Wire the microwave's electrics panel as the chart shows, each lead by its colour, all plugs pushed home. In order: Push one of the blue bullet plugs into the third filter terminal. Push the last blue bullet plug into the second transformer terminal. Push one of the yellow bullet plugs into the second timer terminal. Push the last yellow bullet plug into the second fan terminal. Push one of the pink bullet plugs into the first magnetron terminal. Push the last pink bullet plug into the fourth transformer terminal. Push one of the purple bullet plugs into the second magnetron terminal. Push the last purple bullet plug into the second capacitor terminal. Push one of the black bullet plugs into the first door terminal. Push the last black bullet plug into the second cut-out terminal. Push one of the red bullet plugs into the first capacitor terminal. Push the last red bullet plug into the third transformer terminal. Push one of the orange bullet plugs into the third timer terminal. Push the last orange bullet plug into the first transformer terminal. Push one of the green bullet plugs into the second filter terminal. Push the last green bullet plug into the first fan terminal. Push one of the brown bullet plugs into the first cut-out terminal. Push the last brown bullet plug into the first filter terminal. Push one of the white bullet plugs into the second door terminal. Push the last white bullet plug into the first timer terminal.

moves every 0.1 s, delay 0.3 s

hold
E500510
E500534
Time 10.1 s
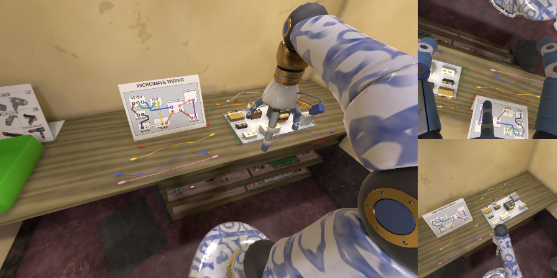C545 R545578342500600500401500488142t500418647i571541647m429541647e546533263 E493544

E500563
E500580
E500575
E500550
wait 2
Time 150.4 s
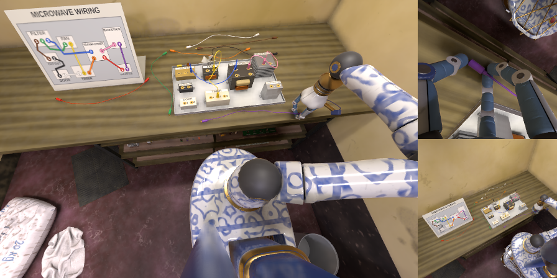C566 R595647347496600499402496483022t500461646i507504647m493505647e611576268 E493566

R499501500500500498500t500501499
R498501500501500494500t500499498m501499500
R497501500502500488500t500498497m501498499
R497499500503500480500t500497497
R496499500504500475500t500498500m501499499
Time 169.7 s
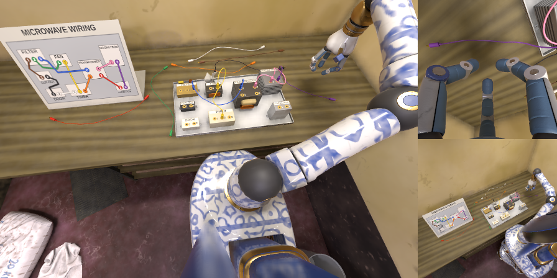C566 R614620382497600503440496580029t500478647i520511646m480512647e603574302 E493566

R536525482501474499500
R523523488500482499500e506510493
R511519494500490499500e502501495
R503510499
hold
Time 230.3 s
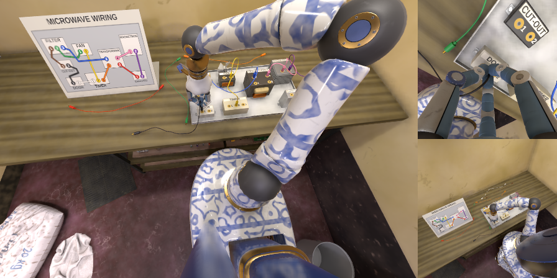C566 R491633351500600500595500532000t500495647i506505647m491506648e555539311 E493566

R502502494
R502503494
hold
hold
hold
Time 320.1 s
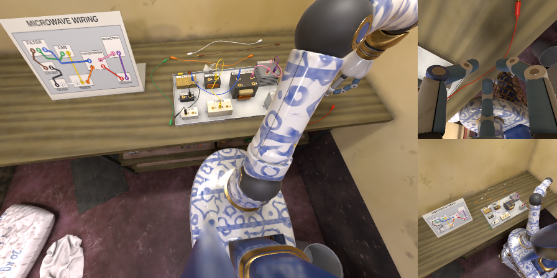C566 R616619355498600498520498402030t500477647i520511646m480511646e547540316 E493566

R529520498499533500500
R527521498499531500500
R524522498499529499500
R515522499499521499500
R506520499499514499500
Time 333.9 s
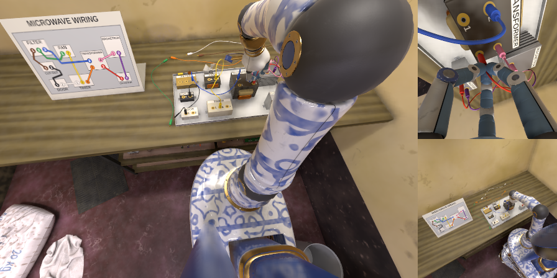C566 R547619374531592522558463573000t500489646i506502649m495501649e530527287 E493566

R502501501492500512500t500500501
R501500501494500508500t500500501
R501500501497500504500
R500500500m501500500
hold
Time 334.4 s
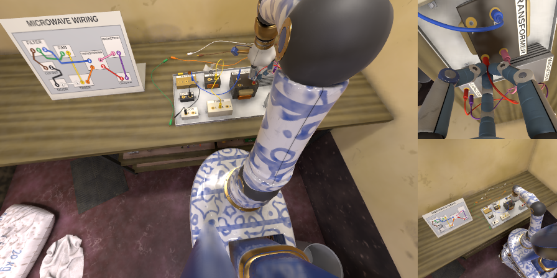C566 R547620374510599508564487576004t500490646i509505647m491505646e531529294 E493566

Rt500501500i499499500
R500499500i496497500m504497500
hold
R500499500i500500499m504497500
Rt500505498i495498497m504498498
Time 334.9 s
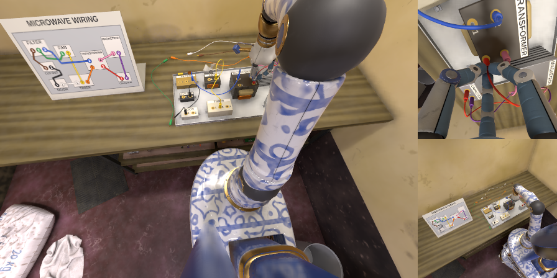C566 R547620374507600505564492576004t500490647i509505647m492505646e531529296 E493566

R500501500t500508496i490495495m508496495
R500503499
R500506499
R500510499
R500512500
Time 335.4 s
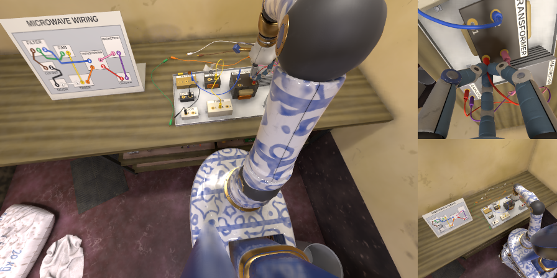C566 R547620374507600505564492576001t500491647i507504647m493504647e531529295 E493566

R501512499t500507497
R501512500t500508497i490494495m509495495
R501510500t500509496i489493493m510494494
R501506500i488492493m511493494
R501501500t500510495i487491492m512492492
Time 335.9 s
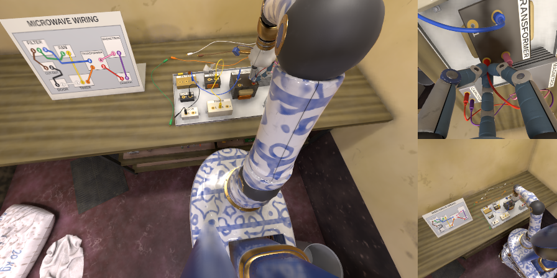C566 R547622374507600506564491576001t500492646i507505647m493505647e531529296 E493566

R501500500
hold
hold
Rt500510495i487491492
Rt500503497i495496495m505497496
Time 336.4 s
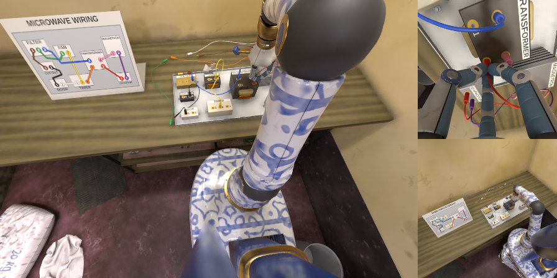C566 R547621374507600505564492576001t500492647i507505647m493505646e531529296 E493566

Rt500492499i506502498m494503499
Rt500486500i512506500m488507500
R500500500t500486501i513507501m486507501
Rt500492501m491505501
Ri507504501
Ri505503500
Ri504502500
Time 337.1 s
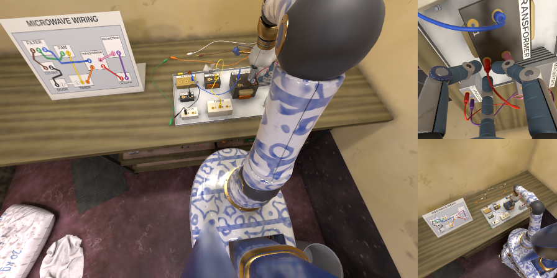C566 R547622373507600505564492576022t500479646i515509646m484510646e531529296 E493566

hold
R500499500i501501501
hold
R500497500i500501501
R500490500i499500501
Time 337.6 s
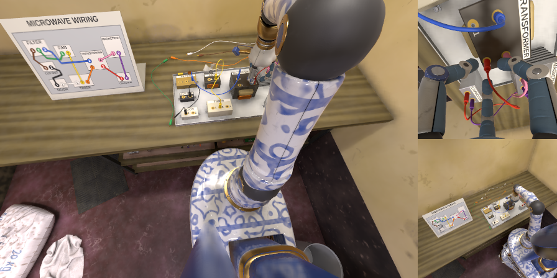C566 R547621373507600505564492576032t500477647i522512646m480512646e531529296 E493566

R500484500
R500481500499500501500i498499500
R500479500i498499499
R501477500499500502500
R501477500499500502500
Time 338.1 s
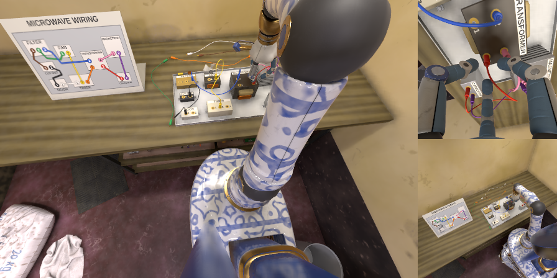C566 R547617373507600505564492576032t500477647i522512648m480512646e531529295 E493566

R500477500
R500479500499500501500
R500488500499500501500
hold
hold
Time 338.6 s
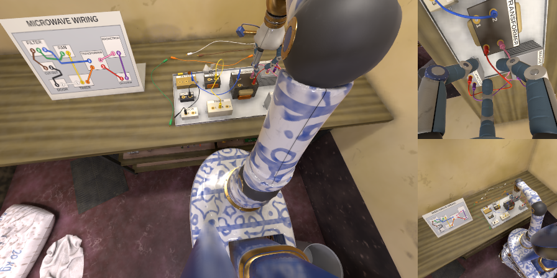C566 R547605373504600503564495577031t500477647i520511647m480512646e532528292 E493566

hold
R500499500 B501498500
B504490500
B509476500
B514462500
B518452500
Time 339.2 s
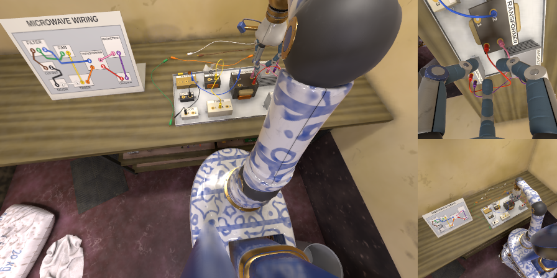C566 R547603373503600503564496576031t500477647i520511647m480512646e533528293 E493566

B520447500
B520448500
B518455500
B513467500
B507481500
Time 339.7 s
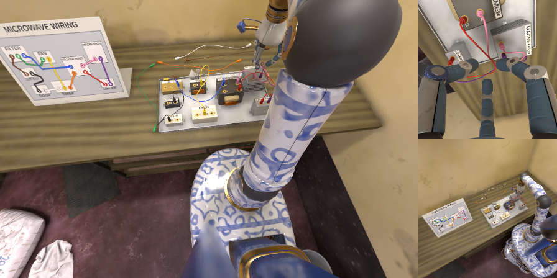C566 R547603373503600503564496576031t500477647i520511647m480512646e532528293 E493566

hold
hold
hold
hold
hold
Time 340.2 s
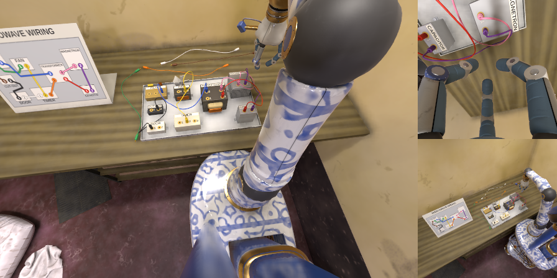C566 R547603373503600503564496576031t500477647i520511647m480512646e532528293 E493566

hold
R499493502500497500500
R497487504500493500500
R494490510499484500500
R491497515499475500500
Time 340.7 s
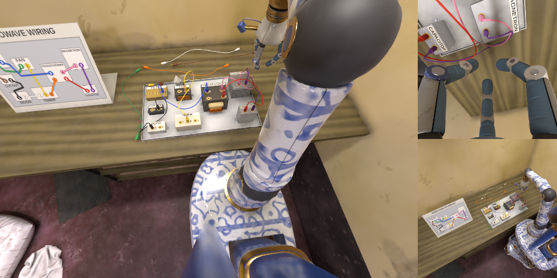C566 R547603373503600503564496577031t500477647i520511647m480512646e532528293 E493566

R488503520499469500500
R487505520499467501500
R487505520499467501500
R487505521499466500500
R487505521499466500500
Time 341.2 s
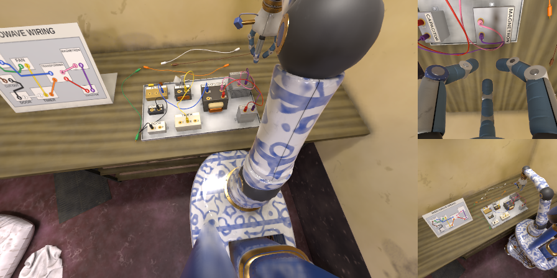C566 R543600379503600502535497594031t500477647i520511647m480512646e532530298 E493566

R487505520499467501500
R487506520500467501500
R487508520500467501500
R487511521500466501500
R487513521500466501500
